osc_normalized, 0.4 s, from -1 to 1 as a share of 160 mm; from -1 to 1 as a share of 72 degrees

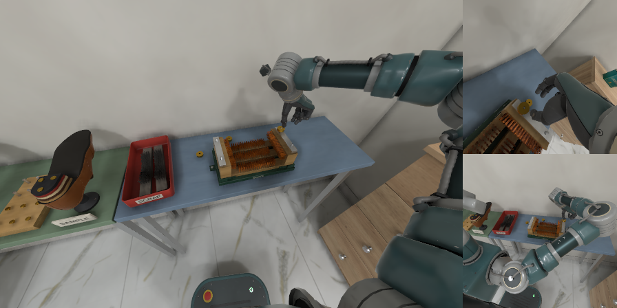R 578 -280 948, 0 0 -100, 39 -92 -1, 36, tips 15 21 125, 24 72 125, 6 72 126, -10 41 64, -22 40 58. Base. Camera 132 -12 1299, 66 -7 -75, -11 -99 0

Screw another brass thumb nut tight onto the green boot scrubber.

[-0.038, -0.123, -0.167, 0.002, -0.003, 0.625, 0.24, 0.000, 0.000, 0.000, 0.000, 0.000, 0.000, 0.000, 0.000, 0.000, 0.000, -0.003, 0.007, 0.005, -0.006, 0.005, 0.000, 0.000, 0.000]
